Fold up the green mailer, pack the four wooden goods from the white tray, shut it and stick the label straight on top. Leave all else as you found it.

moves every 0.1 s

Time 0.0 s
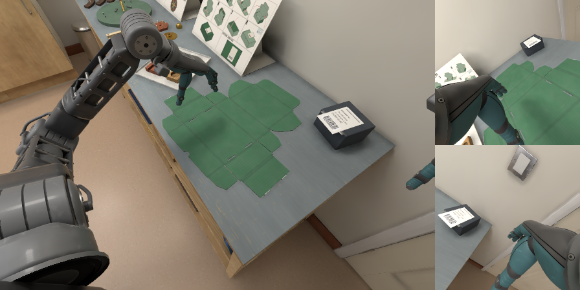C555 R596584297500600501585499553096t515488623i521606624m504606625r487607622e581555194 L485606369500600500415499448096t515512623i521394624m504394625r487393622e396607326 E558555

hold
R500499500 L500498500
R500495500e500495500 L500495500e500495500
R500490500e500490500 L500490500e500490500
R500485500e500485500 L500485500e500485499
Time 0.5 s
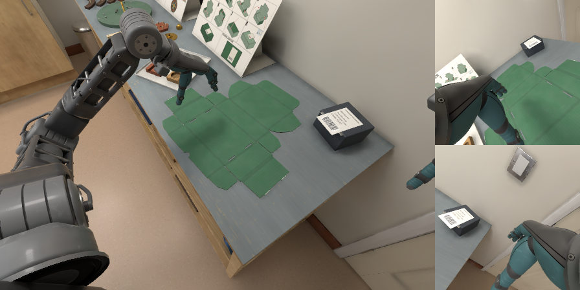C555 R597585296500600501585499552096t515488623i521606624m504606625r487607622e581556193 L487607370500600500414499449096t515512623i521394624m504394625r487393622e398608328 E558555

R500481500e500481500 L500481500e500481499
R500477500e500477500 L500477500e500477500
R500473500e499475500 L500474500e500475502
R500474500e499476501 L500474500e501476502
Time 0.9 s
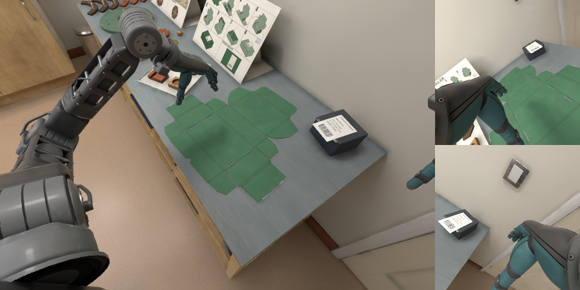C555 R596581297500600501584499554096t515488623i521606624m504606625r487607622e581553193 L484603368500600500415500447096t515512623i521394624m504394625r487393622e396605325 E558555

R500475500e500477501 L500475500e501477501
R500476500e500477500 L500476500e500477501
R500478500e500478500 L500479500e500478500
R500479500e500478500 L500479500e500478500
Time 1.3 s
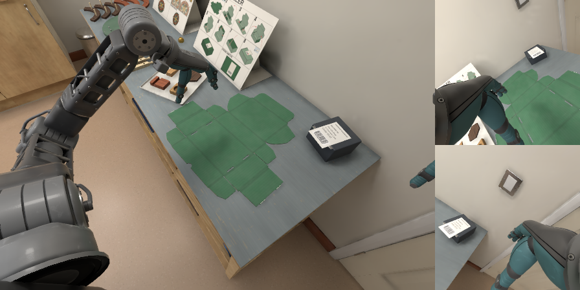C555 R597580298500600501585499553096t515488623i521606624m504606625r487607622e581552195 L486603371500600500415499448096t515512623i521394624m504394625r487393622e398605329 E558555

R500479500e500478500 L500478500e500478500
R500479500e500479500 L500479500e500479500
R500480500e500480500 L500480500e500480500
R500480500e500480500 L500481500e500480500
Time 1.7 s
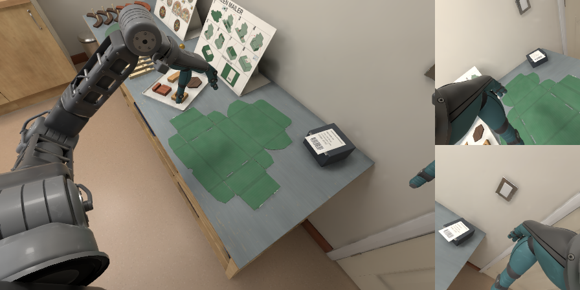C555 R595580298500600501584500553096t515488623i521606624m504606625r487607622e580553195 L483603370500600500415499447096t515512623i521394624m504394625r487393622e395605328 E558555

R500480500e500480500 L500480500e500480500
R500481500e500480500 L500480500e500480499
R500480500e500479500 L500479500e500479499
R500478500e500478500 L500478500e500478500
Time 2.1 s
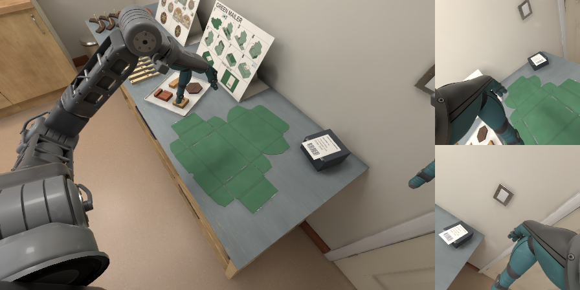C555 R598583293500600501584500554096t515488623i521606624m504606625r487607622e584555190 L486605364500600500415499447096t515512623i521394624m504394625r487393622e398608321 E558555

R500477500e500478500 L500478500e500478500
R500478500e500478500 L500479500e500478500
R500478500e500478500 L500478500e500478500
R500478500e500478500 L500478500e500478500
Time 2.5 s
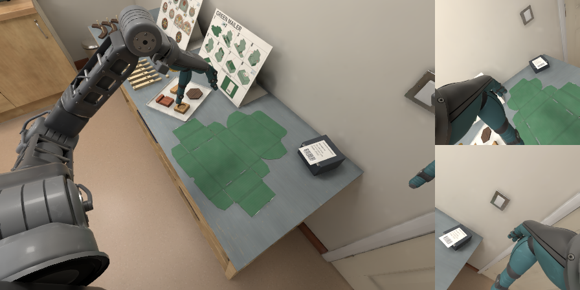C555 R595581298500600501584500554096t515488623i521606624m504606625r487607622e580554195 L483604369500600500415499447096t515512623i521394624m504394625r487393622e395606326 E558555

R500479500e500478500 L500478500e500478500
R500480500e500479500 L500479500e500479500
R500480500e500479500 L500480500e500479500
R500480500e500480500 L500480500e500480499
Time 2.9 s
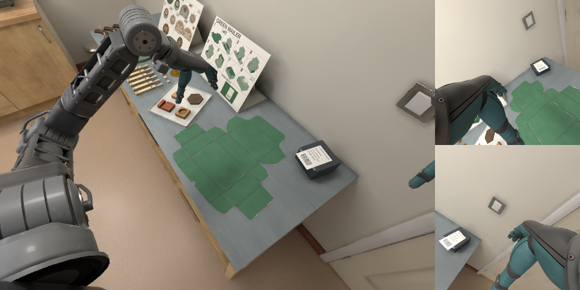C555 R596581297500600501585500553096t515488623i521606624m504606625r487607622e581553193 L485603368500600500415499447096t515512623i521394624m504394625r487393622e397605326 E558555

R500483500e501481500 L500483500e499481498
R500488500e501485499 L500488500e499485497
R500493500 L500493500e499491498
hold
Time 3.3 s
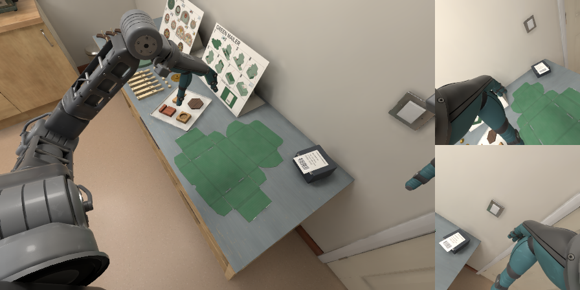C555 R594581298500600501585500553096t515488623i521606624m504606625r487607622e579552195 L483603370500600500415499448096t515512623i521394624m504394625r487393622e394604328 E558555

L500499500
hold
hold
hold
B500502500
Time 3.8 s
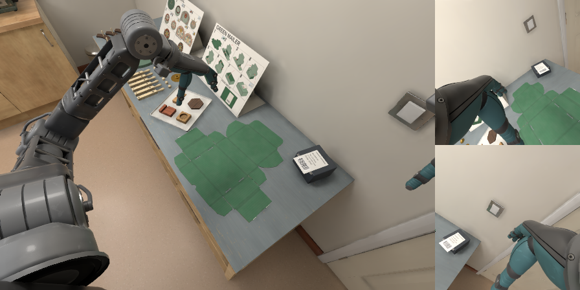C555 R594581298500600501585500553096t515488623i521606624m504606625r487607622e579552195 L483603370500600500415499448096t515512623i521394624m504394625r487393622e394604328 E558555

B500508502
B500518504
B499530507
B499541509
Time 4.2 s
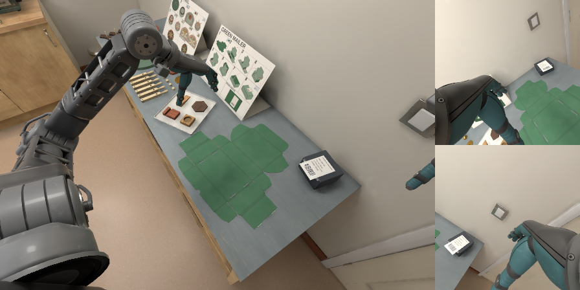C556 R594585299500600501584499554096t515488623i521606624m504606625r487607622e580556193 L482607370500600500415500447096t515512623i521394624m504394625r487393622e395608325 E558555

B499550512
B500558513
B501564515
B501568516
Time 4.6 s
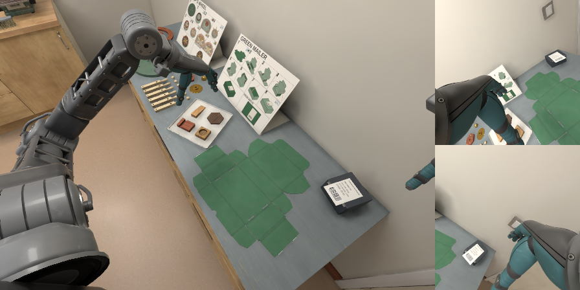C554 R593582307500600501584499554096t515488623i521606624m504606625r487607622e580553200 L481604378500600500415500447096t515512623i521394624m504394625r487393622e395605332 E558555

B501570516
B502570516
B504567515
B504563515
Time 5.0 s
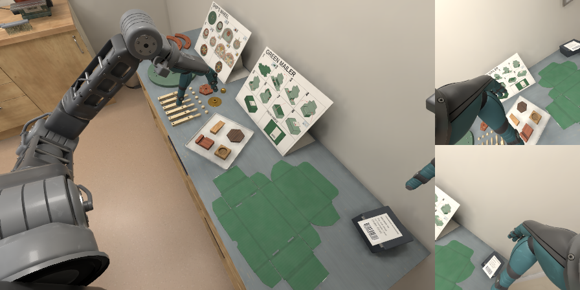C555 R594583300500600501584500554096t515488623i521606624m504606625r487607622e582554193 L482605370500600500416500446096t515512623i521394624m504394625r487393622e396606323 E558555

B504558513
B504551512
B504542510
B503532508
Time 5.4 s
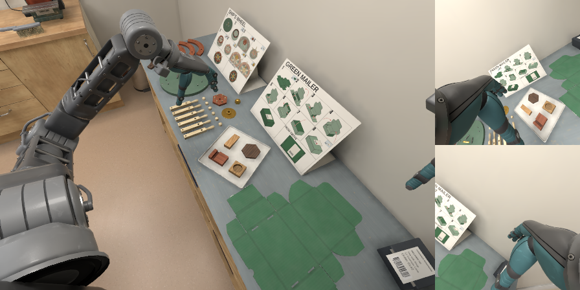C555 R595583296500600501585500553096t515488623i521606624m504606625r487607622e582554191 L484605368500600500415500447096t515512623i521394624m504394625r487393622e397607323 E558555

B502521505
B501510502
hold
hold
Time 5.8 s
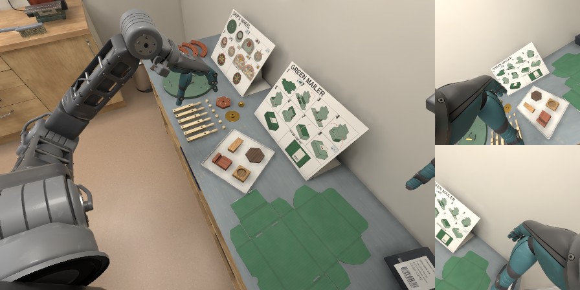C555 R595584296500600501585500553096t515488623i521606624m504606625r487607622e579555193 L484606369500600499414499448096t515512623i521394624m504394625r487393622e395607326 E558555

hold
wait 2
E495501
E477506
E446513
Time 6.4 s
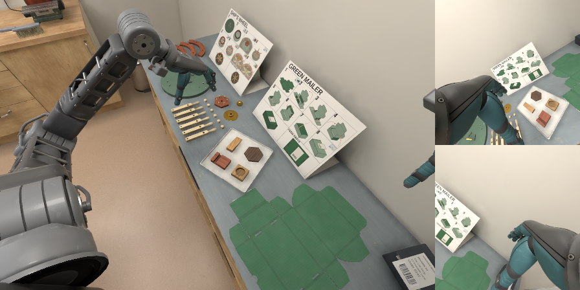C555 R594584297500600501585500553096t515488623i521606624m504606625r487607622e579555194 L483606369500600500415499447096t515512623i521394624m504394625r487393622e394607326 E557555

E411521
E381528
E363533
E357534
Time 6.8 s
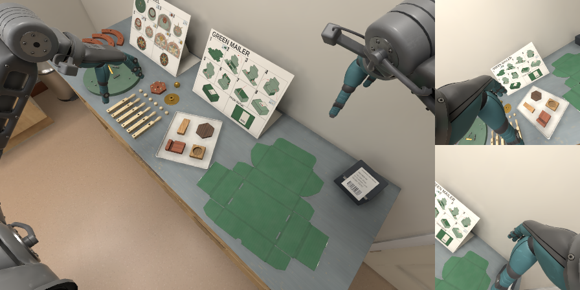C560 R568582330500600501559500581096t515488623i521606624m504606625r487607622e592554228 L438605356500600499440499420096t515512623i521394624m504394625r487393622e371606283 E532561

E366532
E389526
E423518
hold
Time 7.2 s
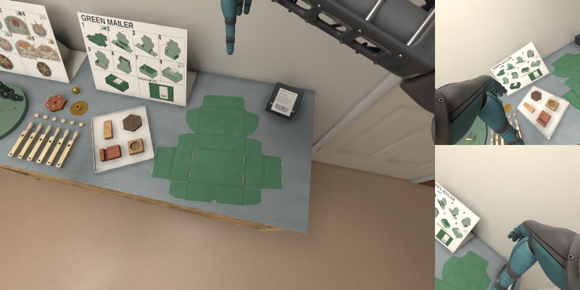C568 R509582352499600501510500599096t515488623i521606624m504606625r487607622e581553277 L384605309500600499489499401096t515512623i521394624m504394625r487393622e363606213 E504568

hold
hold
hold
hold
hold
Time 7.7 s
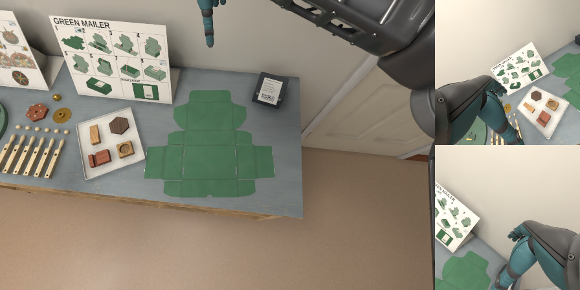C568 R495582349499600500499500600096t515488623i521606624m504606625r487607622e575553282 L376604292500600499500499400096t515512623i521394624m504394625r487393622e366605194 E500569

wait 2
R498501499499500501500
R495504497498499503500
R491507494496498506500
R488509492494497509500e504504500
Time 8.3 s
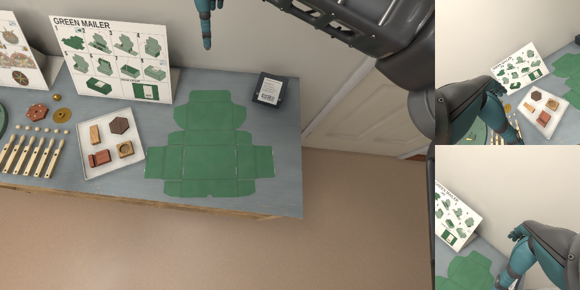C568 R493583347495600497498502600096t515488623i521606624m504606625r487607622e576555282 L376604292500600499500499400096t515512623i521394624m504394625r487393622e366605194 E500569

R485510489492497511500
R481510487491497513500
R477511483489497516500e504512501
R475509480487497519500e507512500
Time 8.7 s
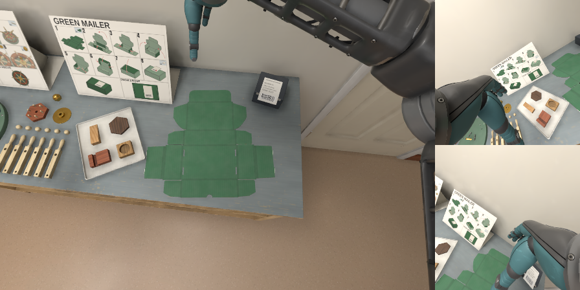C568 R485588341477596484491514599096t515488623i521606624m504606625r487607622e577558282 L376604292500600499500499400096t515512623i521394624m504394625r487393622e366605194 E500569

R474506478485497521500e507514500
R472503476483497523500e506516500
R471499475482499526500e507516500
R472493475480500528500e508519499
